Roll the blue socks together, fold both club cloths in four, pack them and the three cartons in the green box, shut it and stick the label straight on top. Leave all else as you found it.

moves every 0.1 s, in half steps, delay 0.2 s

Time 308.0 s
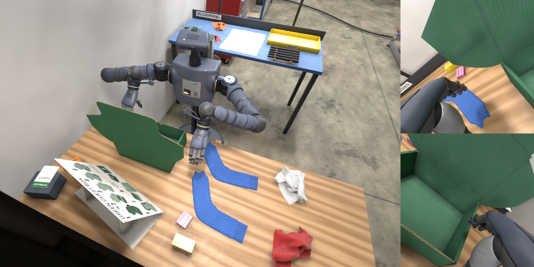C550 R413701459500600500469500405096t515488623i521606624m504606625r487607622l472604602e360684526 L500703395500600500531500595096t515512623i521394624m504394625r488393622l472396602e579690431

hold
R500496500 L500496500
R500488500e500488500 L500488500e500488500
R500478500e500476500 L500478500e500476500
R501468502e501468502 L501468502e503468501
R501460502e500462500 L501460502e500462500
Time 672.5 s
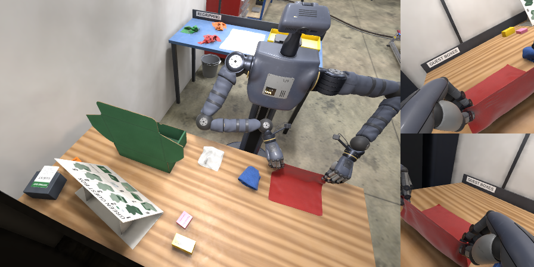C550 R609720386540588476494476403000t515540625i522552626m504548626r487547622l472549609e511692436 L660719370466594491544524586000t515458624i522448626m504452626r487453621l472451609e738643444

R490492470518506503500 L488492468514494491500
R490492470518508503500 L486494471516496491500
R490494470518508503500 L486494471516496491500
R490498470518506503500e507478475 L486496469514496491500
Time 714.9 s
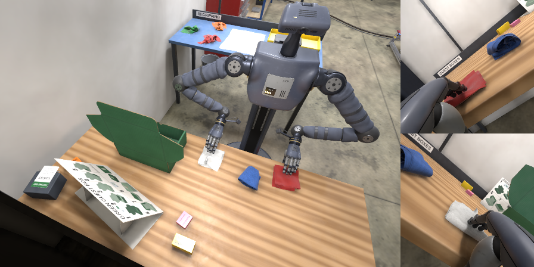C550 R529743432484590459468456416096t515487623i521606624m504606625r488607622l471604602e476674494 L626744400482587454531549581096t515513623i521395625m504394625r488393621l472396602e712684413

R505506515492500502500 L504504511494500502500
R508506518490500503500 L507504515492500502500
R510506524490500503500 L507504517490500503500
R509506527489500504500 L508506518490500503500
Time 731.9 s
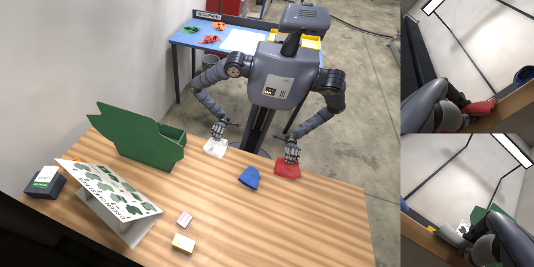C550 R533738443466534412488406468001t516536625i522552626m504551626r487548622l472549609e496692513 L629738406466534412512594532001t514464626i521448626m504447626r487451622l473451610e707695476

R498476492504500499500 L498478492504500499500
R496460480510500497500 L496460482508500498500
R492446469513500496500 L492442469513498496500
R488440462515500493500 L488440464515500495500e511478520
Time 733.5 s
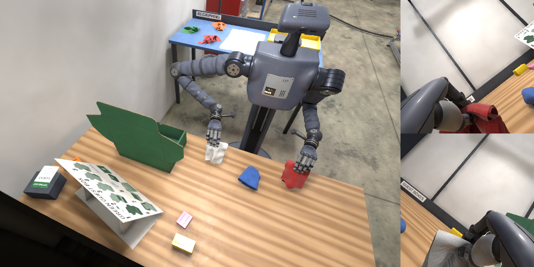C550 R527710410496568427498427432001t516536625i522552626m504551626r488547622l472549609e472658504 L622709375457567440541574554001t514464626i521449626m504447626r487452622l473451610e677705490

R502484460515472501500 L506486467511522490500e550520413
R503482465516472503500 L507482475511522488500e549510417
R510478472516472503500 L509482482511522488500
R517476475516472505500 L512482486508522487500
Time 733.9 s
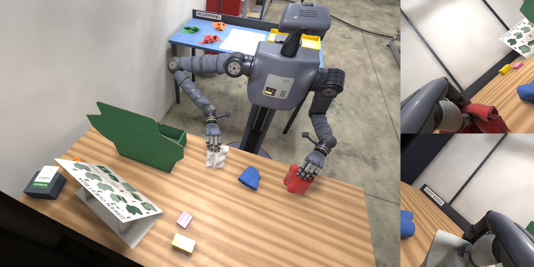C550 R527707401510576436515436425000t516536625i522552626m504551626r488547622l472549609e469650502 L623707368453576455555565552001t514464626i521449626m504447626r487452622l473451610e688710471

R520476477514472506500 L515480487508522487500
R518476477514474504500 L513480487509522489500
R515480481511478503500 L510484491507518489500
R513482483509482503500 L508488491506514492500
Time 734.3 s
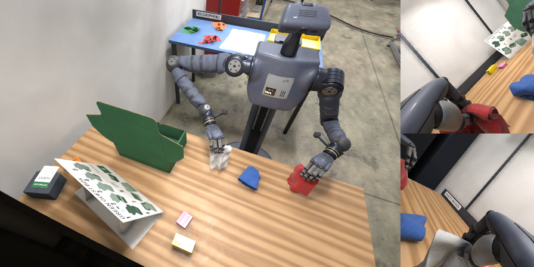C550 R532702396519584449533446423000t516536625i522552626m504551626r488547622l472549609e468648499 L626703365454583468569556546001t514464626i521449626m504447626r487452622l473451610e698707455

R512484484509484503500 L506488494504514492500
R512484486508484504500 L507488496504514492500
R513482487508484504500 L509488495506514492500
R515482487509484503500 L509488495506514492500
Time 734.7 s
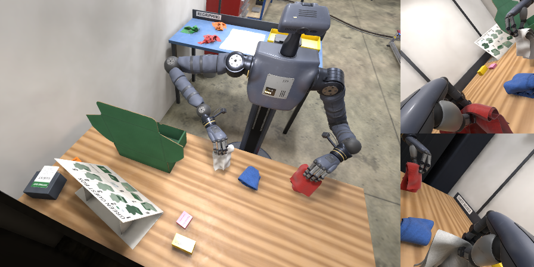C550 R535699393523587457544452425000t516536625i522552626m504551626r488547622l472549609e467645493 L628701364457587476578549539001t514464626i521449626m504447626r487452622l473451610e704703445

R520476489508480506500 L510486497505514490500
R530468495509476508500 L513482502505516488500
R537462498509474510500 L517478507505518488500e534462462
R542460501512474511500e502462449 L518478509505520488500e540452460
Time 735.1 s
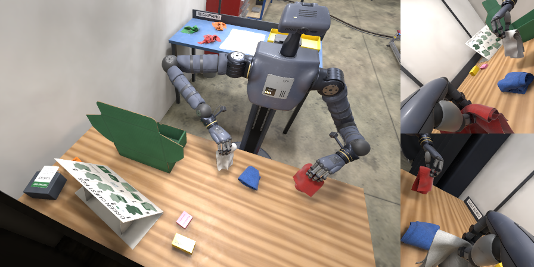C550 R539694391525591467557458429000t516536625i522552626m504551626r488547622l472549609e466637484 L631697364462591485585541532001t514464626i521449626m504447626r487452622l473451610e709698436

R544460500512472511500e502466449 L518478509504522486500
R544458500511470509500e507470445 L517478507504522486500
R540462500509474508500 L516480505502518487500
R532470500506480506500 L513484506503514491500
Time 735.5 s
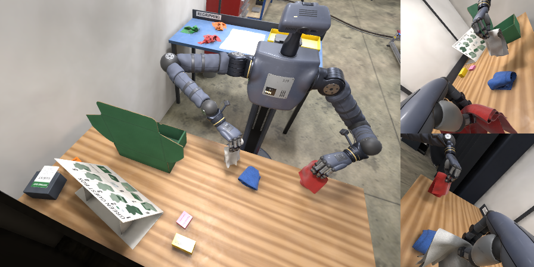C550 R549685392523595480574469441000t516536625i522552626m504551626r488547622l472549609e467630472 L635693366469595493593531519001t514464626i521449626m504447626r487452622l473451610e715689428

R521480501506488504500 L508488506503510495500
R509492501 L503496503501504497500
hold
hold
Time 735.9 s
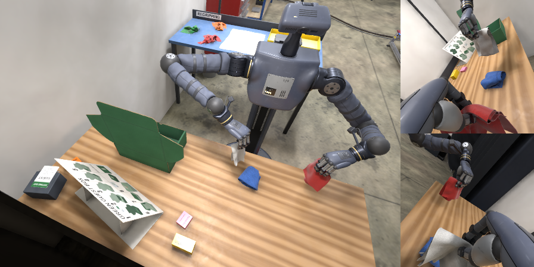C550 R554681392521597486581475447000t517536625i522552626m504551626r488547622l472549609e468627466 L637690367474596496596527512001t514464626i521449626m504447626r487452622l473451610e717685424

hold
hold
R500500500500498500500
hold
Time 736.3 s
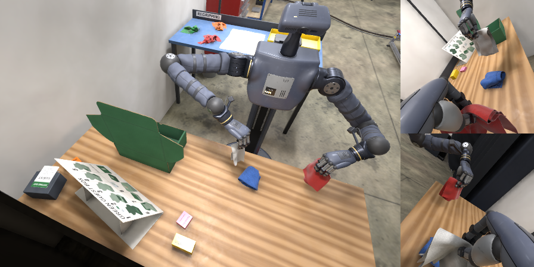C550 R553681392521597486581474447000t517536625i522552626m504551626r488547622l472549609e468627466 L637691367474596496596526512001t514464626i521449626m504447626r487452622l473451610e717685424

R500500500500500500500 L500498500
hold
hold
hold
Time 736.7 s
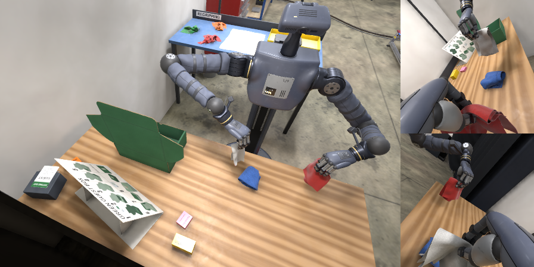C550 R553681392522597486581474448000t517536625i522552626m504551626r488547622l472549609e468627466 L637690367474596496596526512001t514464626i521449626m504447626r487452622l473451610e717685424

hold
hold
hold
B500500502
B500500508
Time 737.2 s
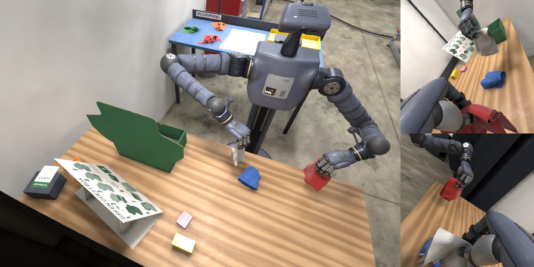C550 R553681392522597486581474448000t517536625i522552626m504551626r488547622l472549609e468627466 L637690367474596496596526512001t514464626i521449626m504447626r487452622l473451610e717685424

B500500517
B500500527
B500500536
L503500501 B500500543
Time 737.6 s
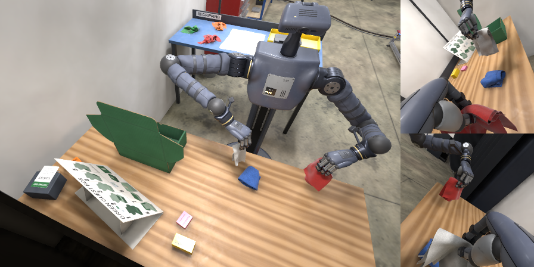C550 R556681390522597487583474451000t517536625i522552626m504551626r488547622l472549609e469627460 L641690368474596495595526516001t514464626i521449626m504447626r487452622l473451610e720685429

R502500499 L503500501 B500500550
B500500557
R503500501 B500500564
L502500499 B500500569
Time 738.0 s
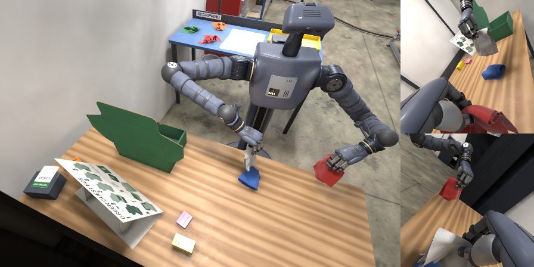C550 R570681384524597490589474463000t517536625i522552626m504551626r488547622l472549609e475627439 L657690374475596492592526529001t514464626i521449626m504447626r487452622l473451610e727685447

L503500501 B500500573
B500500576
R500498500 B500500579
B500500580
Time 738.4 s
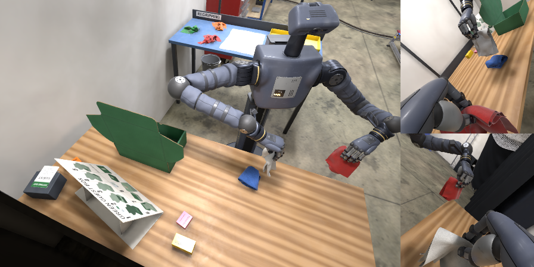C550 R593681378525597495595474483000t517536625i522552626m504551626r488547622l472549609e488627410 L680690388477596487584526548001t514464626i521449626m504447626r487452622l473451610e732685475

B500500580
B500500579
B500500578
B500500575
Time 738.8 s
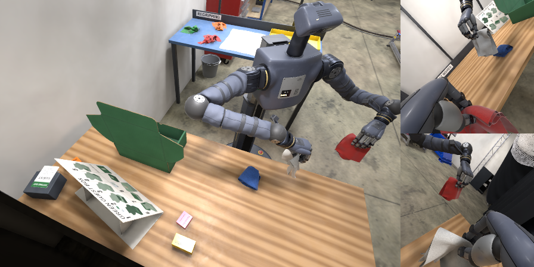C550 R619681378526597502596474507000t517536625i522552626m504551626r488547622l472549609e509627383 L701690408481596481569527567001t514464626i521449626m504447626r487452622l473451610e730685505

B500500571
B500500566
B500500560
B500500553
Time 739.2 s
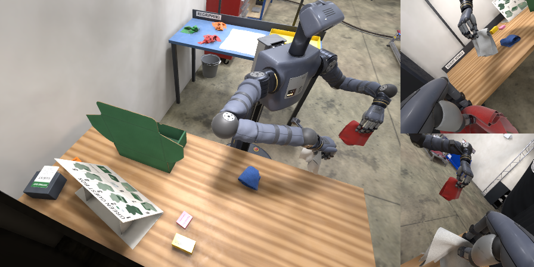C550 R643681383524597507592474528000t517536625i522552626m504551626r488547622l472549609e534627364 L715690431486596478552527581001t514464626i521449626m504447626r487452622l473451610e722685532

B500500546
L499500498 B500500539
B501500531
R497500499 B501500522
